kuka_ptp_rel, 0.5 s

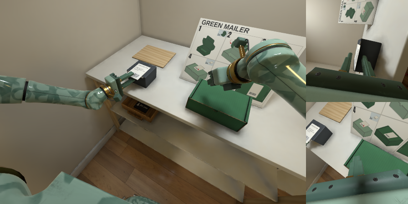R joints 77 29 -59 106 81 -97 -117, 596 -66 153, 52 32 -79, 52 -85 -1, 0. L joints 84 65 -115 102 -66 -49 -101, 600 284 76, 90 -43 0, 0 1 -100, 30. Torso joints 245. Base. Camera 179 25 474, 60 21 -77, 33 -94 0

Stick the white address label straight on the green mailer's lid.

L: PTP_REL {A1 -0.02, A2 0.10, A3 -0.02, A4 -0.02, A5 -0.18, A6 0.02, A7 0.17}
L: GRIP(0.0)
